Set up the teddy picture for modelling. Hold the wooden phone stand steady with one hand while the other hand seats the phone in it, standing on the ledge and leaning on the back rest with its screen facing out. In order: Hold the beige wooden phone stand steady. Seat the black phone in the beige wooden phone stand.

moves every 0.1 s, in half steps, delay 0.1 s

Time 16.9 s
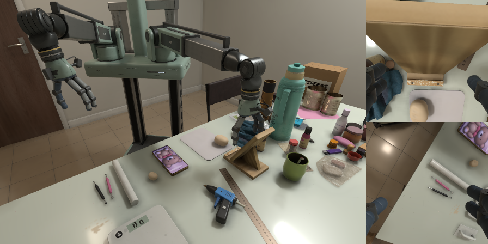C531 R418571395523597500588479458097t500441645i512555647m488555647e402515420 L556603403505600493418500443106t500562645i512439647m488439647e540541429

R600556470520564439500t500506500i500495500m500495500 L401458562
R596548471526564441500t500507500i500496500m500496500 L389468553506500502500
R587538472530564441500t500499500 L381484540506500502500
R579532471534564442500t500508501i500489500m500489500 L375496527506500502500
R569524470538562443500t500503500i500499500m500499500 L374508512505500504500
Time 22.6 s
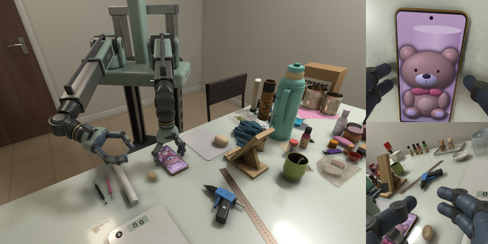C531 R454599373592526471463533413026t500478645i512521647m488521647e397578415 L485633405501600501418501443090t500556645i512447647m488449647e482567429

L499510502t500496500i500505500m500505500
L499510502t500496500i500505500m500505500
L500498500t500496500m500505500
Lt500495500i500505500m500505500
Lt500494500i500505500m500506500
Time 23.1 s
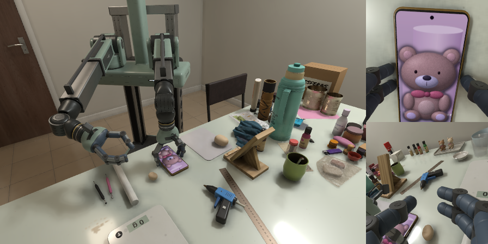C531 R454599373592526471463533413026t500478645i512521647m488521647e397578415 L485633405501600500417501444081t500551645i512452647m488454646e482568429

Li500505500m500500501
Lt500501500i500505500
Lt500499500i500501500m500502500
Lt500491500i500506500m500508499
Lt500481499i500512499m500514498
Lt500475497i500518498m500518498
Lt500476498
Lt500474497i500519498m500520498
hold
Lt500475497
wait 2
R505500504 L499486502
R512502507 L502470501498500499500
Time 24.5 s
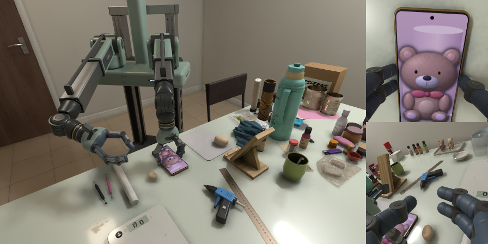C531 R454599373592526471463533413026t500478645i512521647m488521647e397578415 L485633405501600501417501444076t500549645i512455646m488455646e482568429

R532508516499502502500 L510446502489500494500
R552514525499504504500 L520428503481500487500
R577522539499504504500 L541414504473498482500
R594530547498506506500 L559406502468498478500
R607534552498506506500 L580408502464498476500
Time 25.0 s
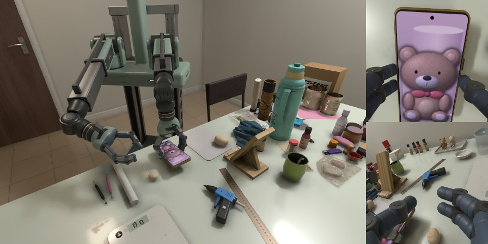C531 R464602377591527469461532414026t500478645i512521647m488521647e408580422 L490621405508599490418501443076t500549645i512455646m488455646e483556438

R611534553498508506500 L595416503465500474500
R612534554498508506500 L606428502467500475500
R613534552497508508500 L613438501468500476500
R613534552497508508500 L615448499468500478500
R612534549497508508500 L620458499468500478500
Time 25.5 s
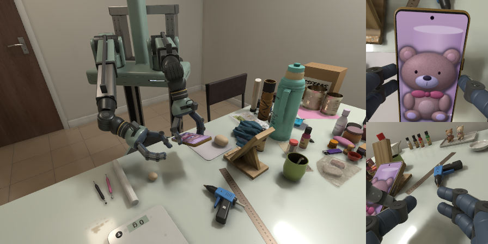C531 R488610388588531463455528416026t500478645i512521647m488521647e430584435 L511605404525591466418501443076t500549645i512455646m488455646e492549451

R612536549497508508500 L622466498466500477500
R613536547497508508500 L623474496466500477500
R614536544497510509500 L623484496465500474500
R615536542498510510500 L621494495465500474500
R615536540498510510500 L613506494463498474500
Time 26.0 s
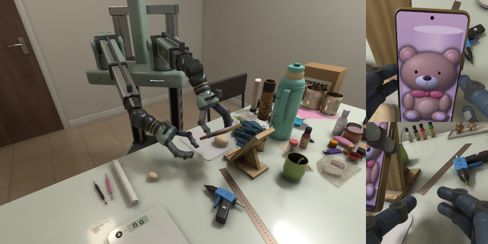C531 R512618398583536457448524418026t500478645i512521647m488521647e453589446 L538599403539574445418500443076t500549645i512455646m488455646e507553461

R614536537497512509500 L601518492463498474500
R605534532497512509500 L577526492466498477500
R591530525497512509500 L554530492473500482500
R571522515497510509500 L533530491483500488500
R552516510497508508500 L521530490
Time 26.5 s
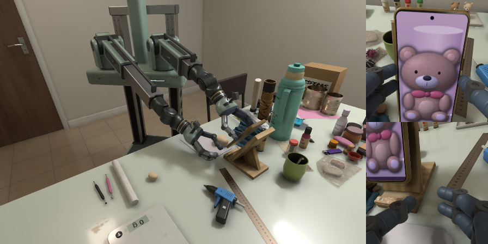C531 R535626404576541450439518422026t500478645i512521647m488521647e475593454 L557603401550551430418500442076t500549645i512455646m488455646e515567465

R530508505 L511520493
R514502503
hold
hold
hold
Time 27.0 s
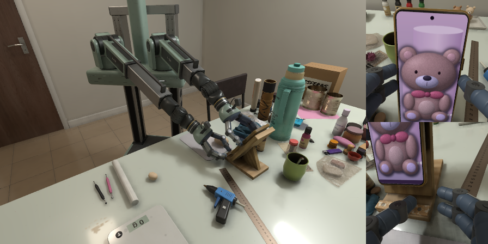C531 R541628405574542447437516424026t500478645i512521647m488521647e480594455 L559607400551549429419501442076t500549645i512455646m488455646e516570464

hold
hold
R496496499 L496496501
hold
hold
hold
R497498501 L497496501
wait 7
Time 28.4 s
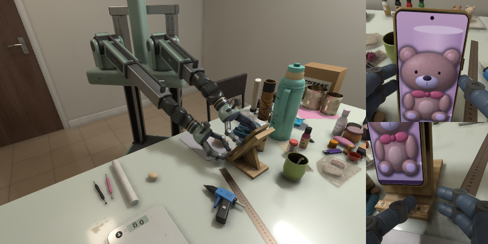C531 R540628405574542447437516424026t500478645i512521647m488521647e479594455 L559607400551549429419500442076t500549645i512455646m488455646e516570464

hold
R499504502t500505500i500495500m500495500
R499510502
R499516502t500505500i500494500m500494500
R497514501t500505500i500494500m500494500
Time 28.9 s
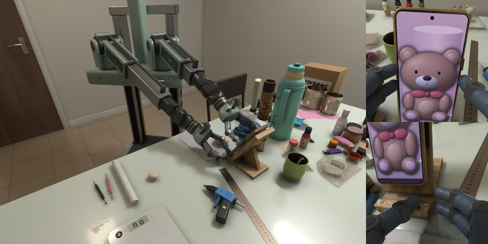C531 R540630405574542447437516424017t500482645i512517647m488517647e480595455 L559607400551549429419500442076t500549645i512455646m488455646e516570464

R497510501t500505500i500494500m500494500
Rt500505500i500494500m500494500
R498508499t500506500i500494500m500494500
R498508499t500506500i500494500m500494500
Rt500507499i500494499m500499499
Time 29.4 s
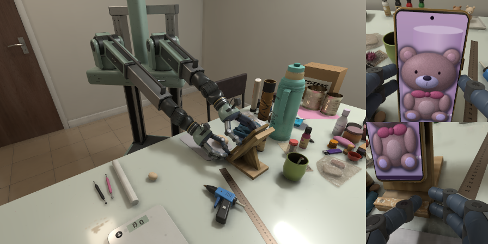C531 R540630406574542448437516424006t500485647i512508647m488510648e480596456 L559607400551549429419500442076t500549645i512455646m488455646e516570464

Rt500508499m500499499
Rt500509498i500498500
Rt500506497i500499499m500495498
Rt500507496i500498499m500493498
L499502497
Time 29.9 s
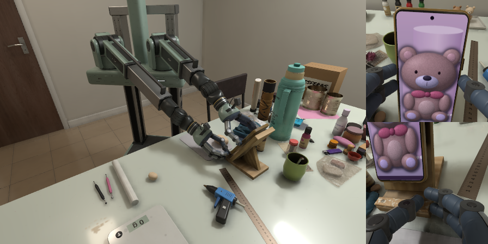C531 R540630406574541448437516424003t500487647i512504646m488510647e480596455 L559607400551549429419500442076t500549645i512455646m488455646e516570464

Rt500508497i500498499 L501506498
L501510498500502500500
Ri500499500 L500510500
L497510501
L495510502
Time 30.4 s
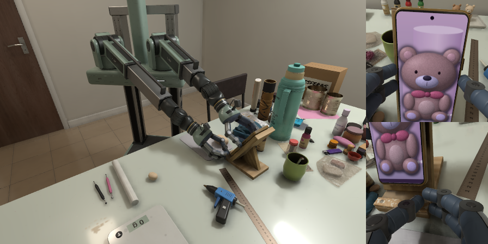C531 R540630406574541447437516424001t500488646i512502645m488509647e480596455 L559609400550549429418500443076t500549645i512455646m488455646e517572464

L494510504
L494510504
L496510505
L496510505
L496510505
